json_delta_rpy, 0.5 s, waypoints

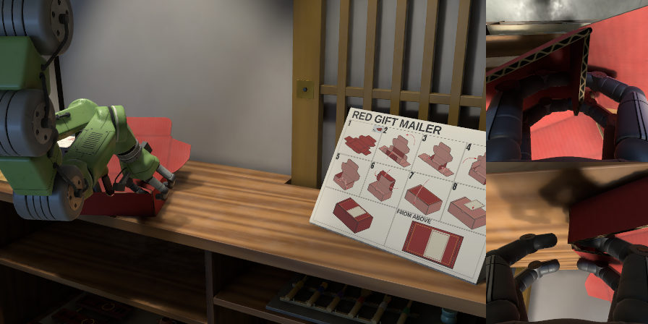R 511 -93 65, 57 -3 -82, 3 100 -1, 22, tips 18 -18 130, 18 20 132, -18 20 132, -18 -17 131. L 482 102 10, 12 13 -98, 3 99 14, 0, tips 18 11 131, 18 -4 128, -18 -3 128, -18 7 129. Base. Camera -553 -930 572, 83 46 -31, 48 -88 -2

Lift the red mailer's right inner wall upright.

{"right": {"position": {"x": -13.0, "y": -5.4, "z": -3.8}, "rotation": {"roll": -0.5, "pitch": 1.0, "yaw": 0.0}, "grip": 0.16, "thumb": {"thumb_x": 0.0, "thumb_y": -0.1, "thumb_z": 0.0}, "index": {"index_x": 0.0, "index_y": -1.4, "index_z": -2.2}, "middle": {"middle_x": 0.0, "middle_y": -1.3, "middle_z": -0.6}, "ring": {"ring_x": 0.0, "ring_y": -0.2, "ring_z": -0.1}}, "left": {"position": {"x": 10.7, "y": 4.8, "z": -1.4}, "rotation": {"roll": 0.1, "pitch": 0.0, "yaw": -0.2}, "thumb": {"thumb_x": 0.0, "thumb_y": -12.0, "thumb_z": -6.8}, "index": {"index_x": -1.0, "index_y": 19.1, "index_z": -16.0}, "middle": {"middle_x": 0.0, "middle_y": 16.5, "middle_z": -12.2}, "ring": {"ring_x": 0.0, "ring_y": -19.5, "ring_z": -14.8}}, "base": {"forward": 0.2, "left": -0.1, "turn_left": 0.0}}
